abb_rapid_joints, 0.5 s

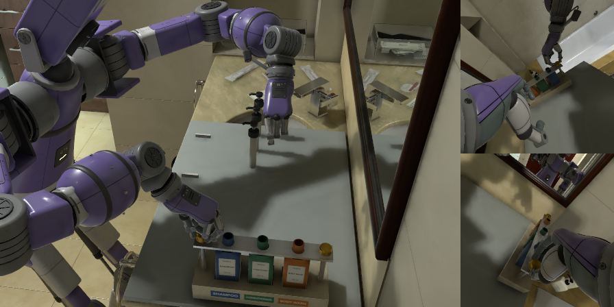R joints 124 43 -102 128 53 -70 79, 469 -63 177, 0 1 -100, 97 26 0, 18, tips 15 29 124, 23 62 125, 6 62 125, -10 43 56. L joints 130 60 -92 95 118 -68 -37, 519 204 277, 0 1 -100, -35 94 1, 32, tips 16 -15 109, 16 -79 109, 6 -44 74, -10 -40 66. Torso joints 412. Base. Camera 826 -669 921, -34 72 -60, 90 43 0
T_ROB_R: MoveAbsJ [124.4,43.5,-102.4,128.0,52.6,-69.7,79.0], vmax, fine, tool0;
T_ROB_R: g_MoveTo 17.9;
T_ROB_R: Set_thumb [14.7,29.2,124.3];
T_ROB_R: Set_index [23.4,62.5,125.1];
T_ROB_R: Set_middle [6.4,61.8,124.9];
T_ROB_R: Set_ring [-10.4,42.9,55.7];
T_ROB_L: MoveAbsJ [129.5,59.6,-92.2,94.6,118.2,-67.6,-37.4], vmax, fine, tool0;
T_ROB_L: g_MoveTo 32.0;
T_ROB_L: Set_thumb [15.8,-14.6,108.6];
T_ROB_L: Set_index [15.6,-79.4,108.9];
T_ROB_L: Set_middle [6.2,-43.7,74.5];
T_ROB_L: Set_ring [-10.0,-40.1,66.0];
Set_torso [412.4];
Set_base [0.0,0.0,0.0];

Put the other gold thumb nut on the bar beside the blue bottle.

T_ROB_R: MoveAbsJ [122.4,29.5,-99.2,122.9,56.8,-98.8,117.0], vmax, fine, tool0;
T_ROB_R: g_MoveTo 2.8;
T_ROB_R: Set_thumb [18.7,42.2,120.3];
T_ROB_R: Set_index [22.4,56.4,123.4];
T_ROB_R: Set_middle [6.1,56.7,122.9];
T_ROB_R: Set_ring [-10.4,42.8,55.5];
T_ROB_L: MoveAbsJ [129.6,59.6,-92.1,94.5,118.3,-67.7,-37.4], vmax, fine, tool0;
T_ROB_L: g_MoveTo 32.2;
T_ROB_L: Set_thumb [15.7,-14.5,108.7];
T_ROB_L: Set_index [15.4,-79.3,108.6];
T_ROB_L: Set_middle [6.1,-43.7,74.4];
T_ROB_L: Set_ring [-10.0,-40.1,65.3];
Set_torso [411.5];
Set_base [0.0,0.1,0.0];
